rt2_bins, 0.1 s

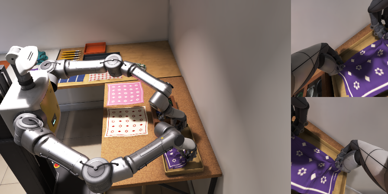R 788 -278 838, 1 -1 -100, 100 -2 1, 0, tips 18 45 133, 25 59 135, 7 59 134, -11 55 131. L 788 -99 839, 1 0 -100, -100 2 -1, 0, tips 18 -47 132, 24 -62 134, 7 -60 135, -12 -58 131. Base. Camera 543 -986 1805, 6 78 -63, 99 -11 -4

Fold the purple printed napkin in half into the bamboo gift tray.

0 133 128 124 128 128 128 254 128 128 128 128 128 128 128 128 128 128 128 128 133 128 124 128 128 128 255 128 128 128 128 128 128 128 128 128 128 128 128 128 128 128
